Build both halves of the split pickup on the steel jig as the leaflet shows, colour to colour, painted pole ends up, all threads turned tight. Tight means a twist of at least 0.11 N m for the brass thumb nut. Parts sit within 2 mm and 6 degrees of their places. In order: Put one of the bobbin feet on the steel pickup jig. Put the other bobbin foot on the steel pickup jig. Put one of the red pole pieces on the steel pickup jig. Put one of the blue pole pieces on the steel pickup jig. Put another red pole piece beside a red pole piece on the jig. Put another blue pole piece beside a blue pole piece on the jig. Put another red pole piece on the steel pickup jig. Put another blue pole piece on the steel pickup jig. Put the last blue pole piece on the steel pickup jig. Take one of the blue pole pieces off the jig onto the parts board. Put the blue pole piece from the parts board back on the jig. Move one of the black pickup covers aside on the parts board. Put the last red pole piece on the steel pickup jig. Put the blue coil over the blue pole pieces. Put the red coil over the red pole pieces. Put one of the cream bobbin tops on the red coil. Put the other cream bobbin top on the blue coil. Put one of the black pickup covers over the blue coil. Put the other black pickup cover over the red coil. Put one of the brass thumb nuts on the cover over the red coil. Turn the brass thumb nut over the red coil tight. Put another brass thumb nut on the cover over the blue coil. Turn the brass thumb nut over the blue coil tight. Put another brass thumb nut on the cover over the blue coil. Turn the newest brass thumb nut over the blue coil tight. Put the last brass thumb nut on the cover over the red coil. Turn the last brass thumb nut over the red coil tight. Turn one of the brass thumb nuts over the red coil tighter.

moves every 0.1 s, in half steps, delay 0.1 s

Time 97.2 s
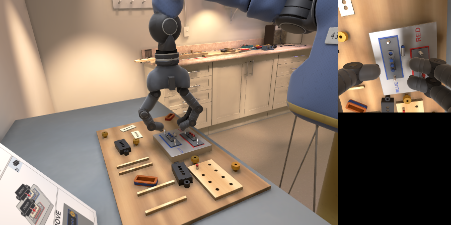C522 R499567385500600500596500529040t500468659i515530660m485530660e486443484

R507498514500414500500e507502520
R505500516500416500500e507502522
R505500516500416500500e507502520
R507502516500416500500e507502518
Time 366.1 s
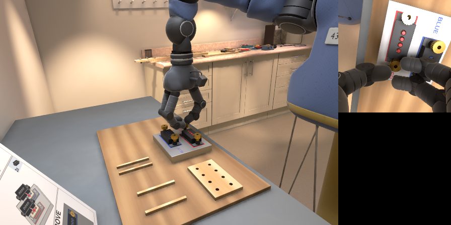C522 R508568394499600500418500442006t500484658i515517660m485507658e488444492

R500500496500448500500t500497500m500506501e502500502
R498504496502420500500i500500499m500508502
R498502494502408500500i500498500m500507502
R500498494500406500500i500498500m500505501e502500502
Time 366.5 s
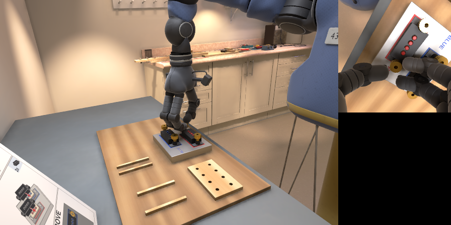C522 R507569393500600500451500413015t500480658i515520660m485514659e488443491

R502498494500408500500
R502496492500408500500
R502496492502408500500m500501500e498500498
R504498494502406500500e500494496
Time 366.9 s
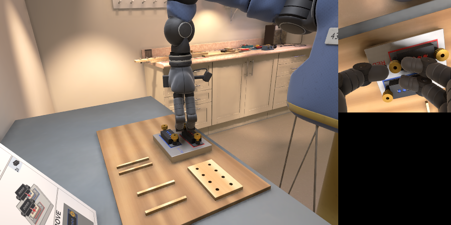C522 R507569392500600500520500402016t500480658i515519660m485518660e488443490

R504498494500404500500
R506498494500404500500e500500500
R508498496502404502500
R508496494502404502500e498498498
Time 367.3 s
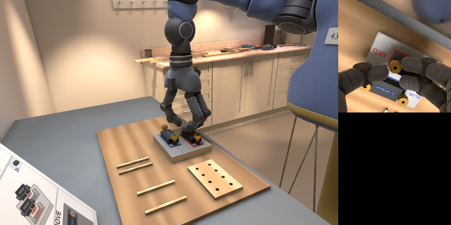C522 R507569391500600500580500440016t500480658i515518660m485518660e488441488

R508498496500404500500e502500502
R506498498500404500500e504498504
R506498498500404500500
R508496500502406500500
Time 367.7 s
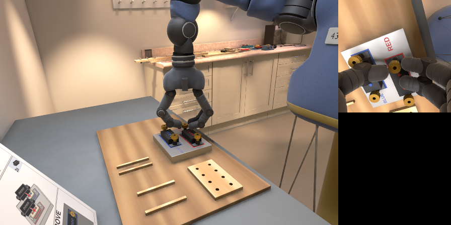C522 R509569390499600500599501510016t500480658i515518660m485518660e488440486

R508496502502408500500e502498504
R508498500500408500500e504496506
R506498502500408500500e504502508
R506498504502408500500
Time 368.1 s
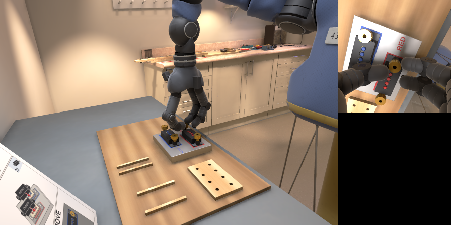C522 R510569391500600500568500573016t500480658i515518660m485518660e488439486

R504498504502408500500e502504510
R504498504500408500500
R504496504500406500500e505500514
R504498504500408500500
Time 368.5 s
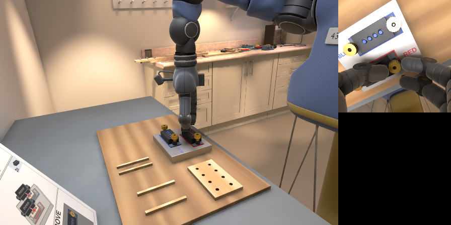C522 R510569392500600500504500600016t500480658i515518660m485518660e488439487

R502498504502408500500e502504510
R500498504502408500500e504500510
R498496502500408500500
R498496502500408500500e505500512
